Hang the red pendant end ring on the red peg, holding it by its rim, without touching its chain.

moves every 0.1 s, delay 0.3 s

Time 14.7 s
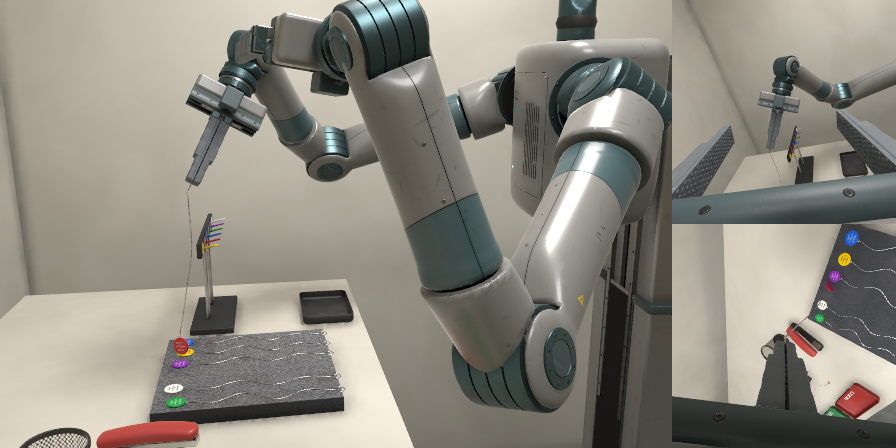C514 R443543521469581450587545518001e499544611 L489497458467507594593518531128e546569399

R515521563500502487500e518501550
R513529559500502487500
R509538553500502487500
R504546546499502487500
R499552536499503487500
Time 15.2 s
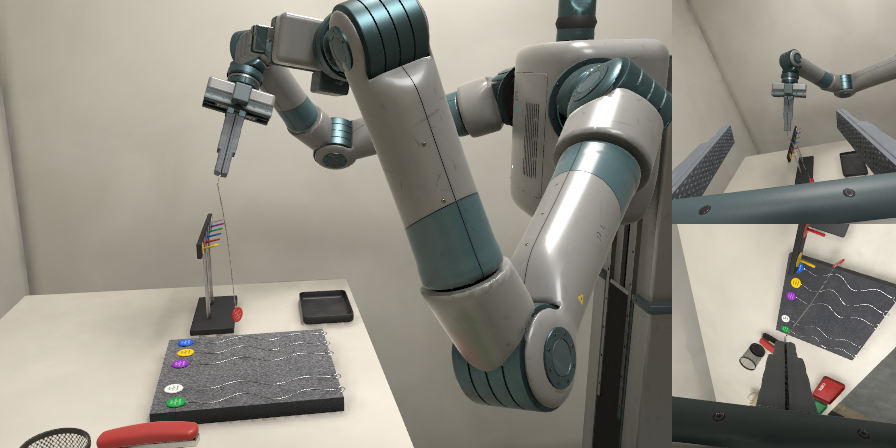C514 R449547546482585451594530516001e504542631 L489497458467507594593518531128e546569399

R495554527499503488500
R491548517500503490500
R490540509500502493500
R491528504500502495500
R494519502500501497500
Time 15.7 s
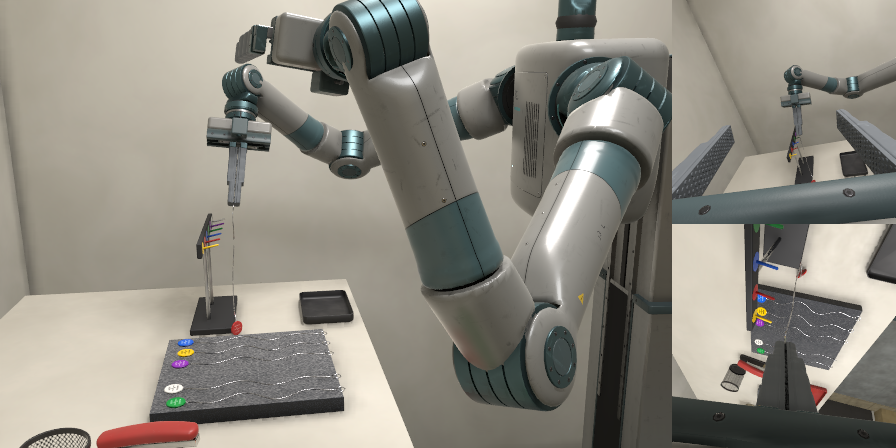C514 R449569566498586449599509512001e513552642 L489497458467507594593518531128e547569399

R497509501
hold
hold
R501499501
hold
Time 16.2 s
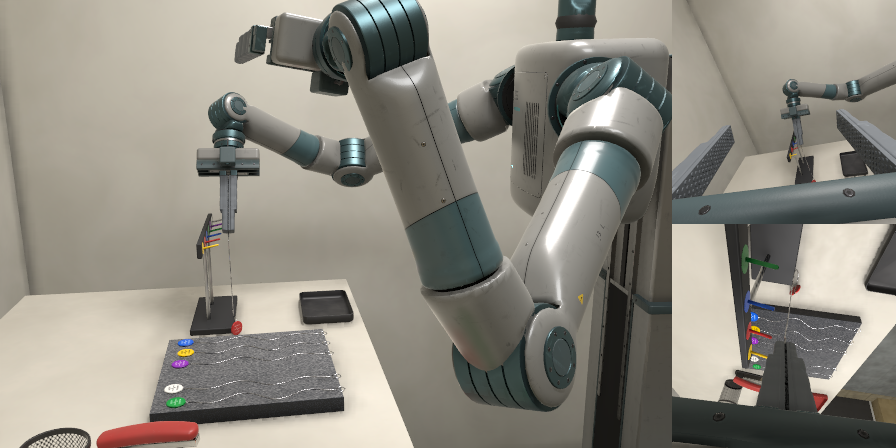C514 R446579567503586449599503510001e513554640 L489497458467507594593518531128e547569399

hold
hold
hold
hold
hold
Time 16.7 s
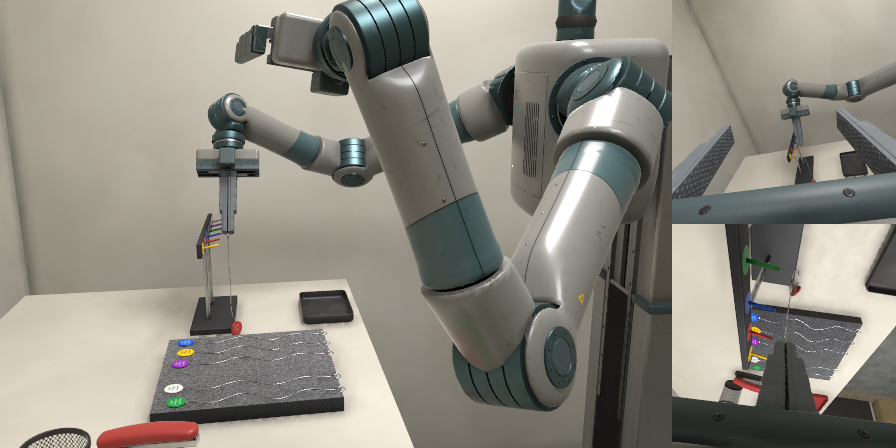C514 R446579567503586449599503510001e513554640 L489497458467507594593518531128e547569399

hold
hold
hold
hold
hold
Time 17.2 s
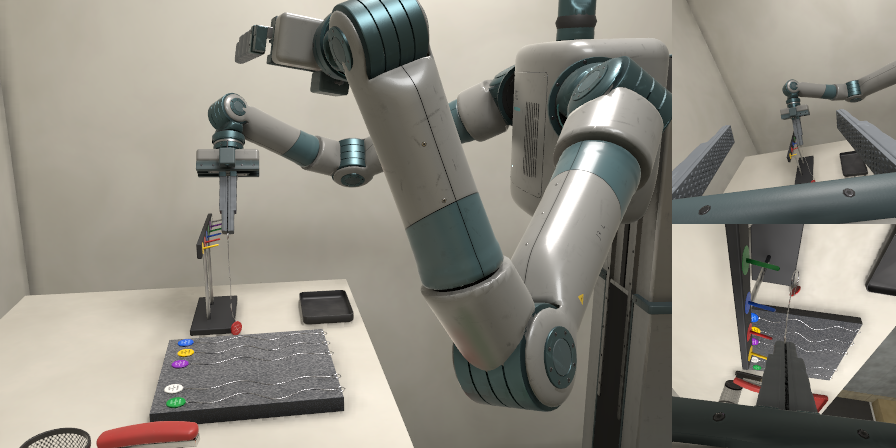C514 R446579567503586449599503510001e513554640 L489497458467507594593518531128e547569399

hold
hold
hold
hold
hold
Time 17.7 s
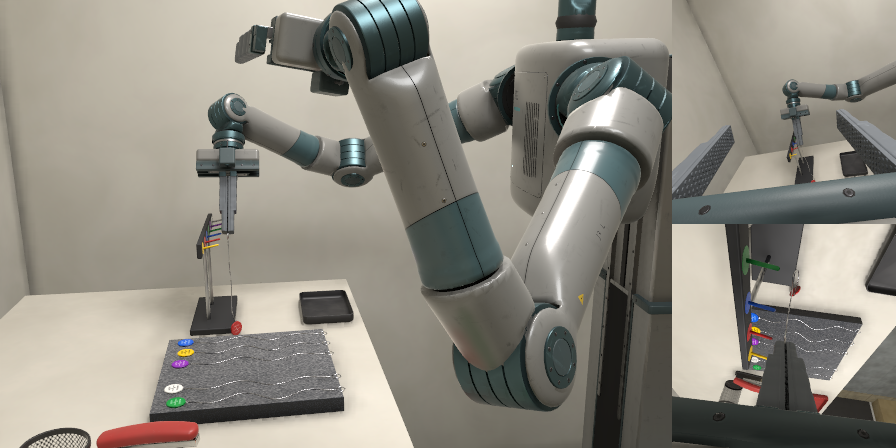C514 R446579567503586449599503510001e513554640 L489497458467507594593518531128e547569399

R499500500
R496500500
R493501500
R491501500
R491501499
R491501500
R491501500
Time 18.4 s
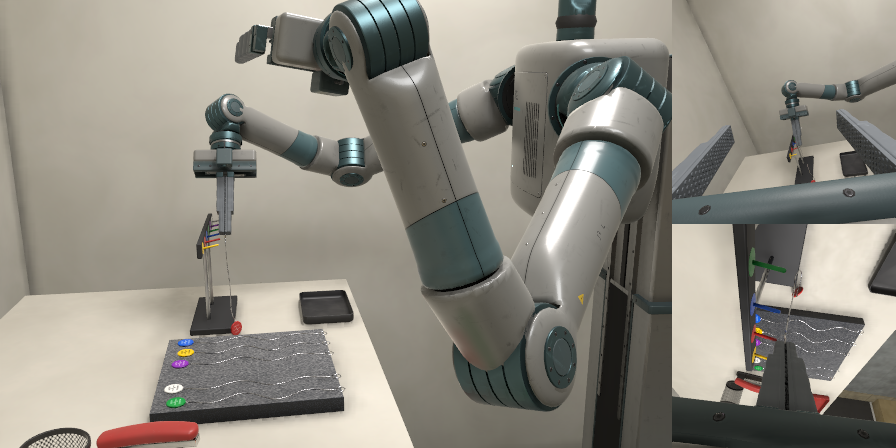C514 R444580567503586449599503510001e512554639 L489497458467507594593518531128e547569399

R491501500
R492500499
R494500500
R497500500
hold
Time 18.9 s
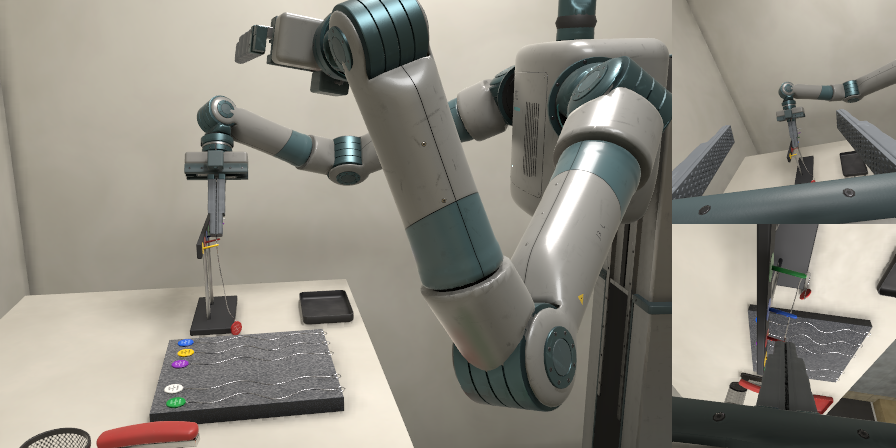C514 R439581566503586449599503510001e509552636 L489497458467507594593518531128e547569399

hold
hold
hold
R501499501500500500510
R501499501500500500507
R501498502
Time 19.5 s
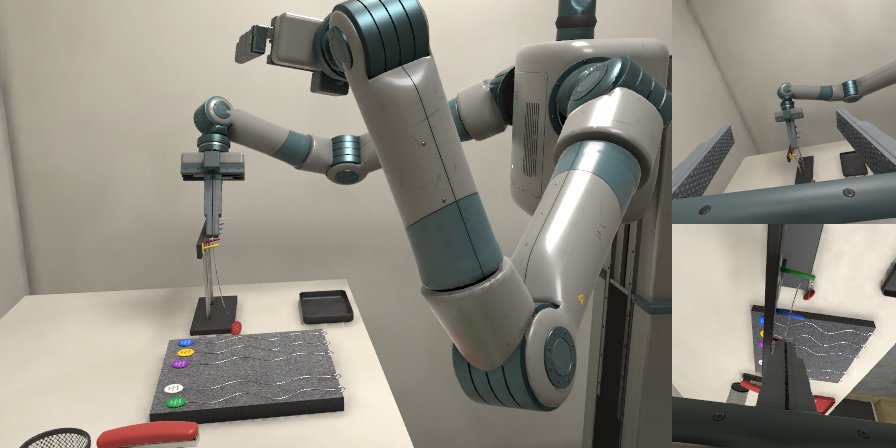C514 R438581566503586449599503510001e509552635 L489497458467507594593518531128e547569399

R502495504
R504489507500500501500
R509481512500500504500
R517475517499500507500
R529471521498500511500
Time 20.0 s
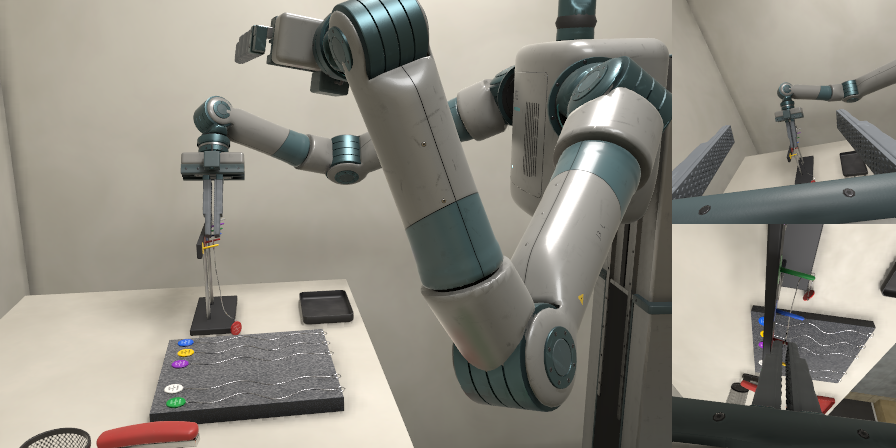C514 R438580567503586449599503510006e509551636 L489497458467507594593518531128e547569399

R539471522498500513500
R542476519498500513500
R539482515498500511500
R530488510498499508500
R520493505499499505500
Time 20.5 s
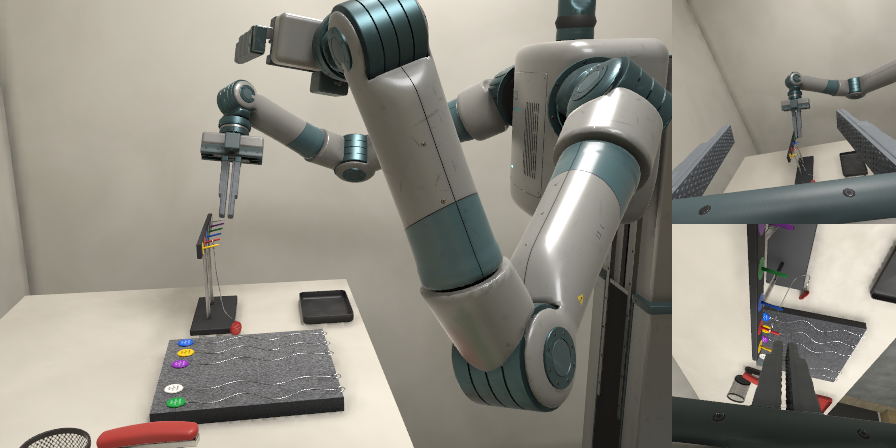C514 R448569574490585448598517509006e519554651 L489497458468507594593518531128e547569399

R511496502
hold
hold
hold
hold
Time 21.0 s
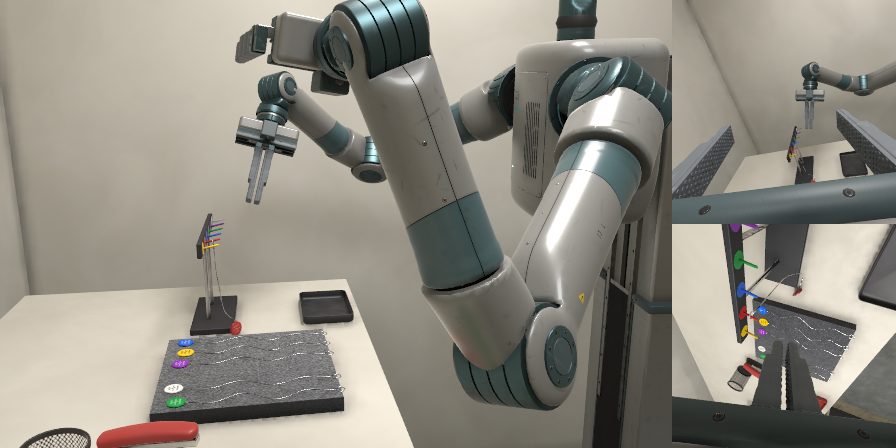C514 R458565577482583447596527509006e526555658 L489497458467507594593518531128e547569399

hold
hold
hold
hold
hold
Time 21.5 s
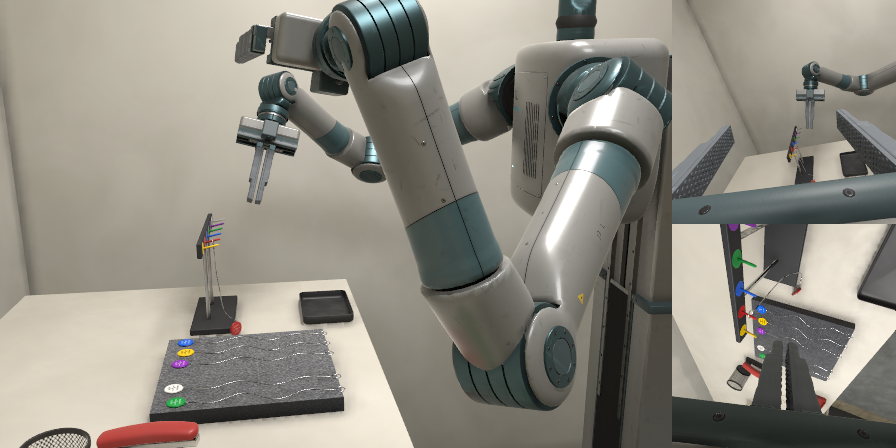C514 R458565577482583447596527510006e526555658 L489497458467507594593518531128e546569399

hold
hold
hold
hold
hold
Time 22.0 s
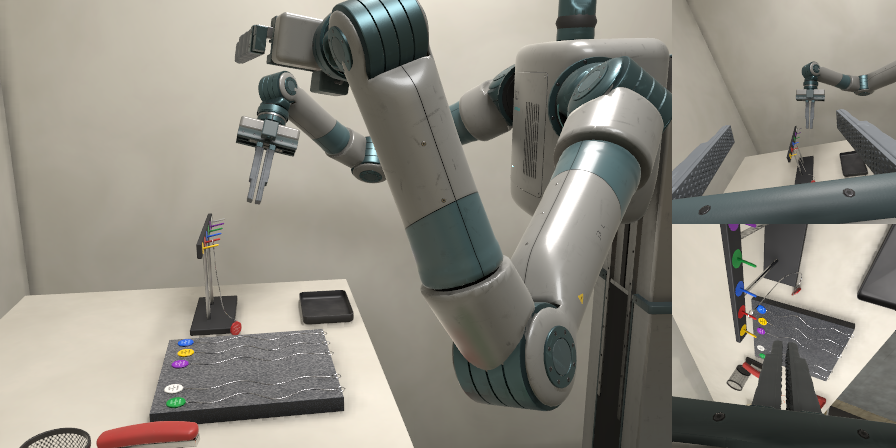C514 R458565577482583447596527510006e526555658 L489497458467507594593518531128e546569399

done
